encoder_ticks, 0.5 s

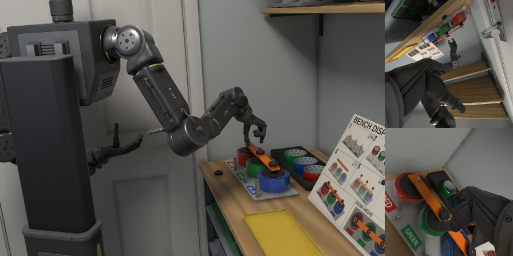R joints -16 29 26 111 13 -74 35, 377 -501 133, 0 0 -100, 70 -71 0, 28, tips 12 12 104, 13 67 105, 5 36 60, -9 35 52, -18 33 47. L joints -20 10 -36 91 138 -60 56, 252 -72 204, 28 -39 88, -1 91 41, 81, tips 13 10 103, 18 -89 104, 3 -90 105, -11 -90 102, -24 -88 86. Torso joints 922. Base. Camera -1088 -735 607, 92 29 -27, 28 -96 -7
1861,2373,2340,3309,2192,1210,2442,28,12,12,104,13,67,105,5,36,60,-9,35,52,-18,33,47,1815,2163,1643,3082,3613,1364,2690,81,13,10,103,18,-89,104,3,-90,105,-11,-90,102,-24,-88,86,922,0,0,2048

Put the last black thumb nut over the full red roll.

1785,2388,2248,3378,2288,1320,2295,27,12,12,104,13,67,105,6,36,62,-9,34,55,-18,33,49,1815,2163,1643,3083,3612,1364,2691,81,13,10,103,18,-89,104,3,-90,105,-11,-90,102,-24,-88,86,922,0,0,2048
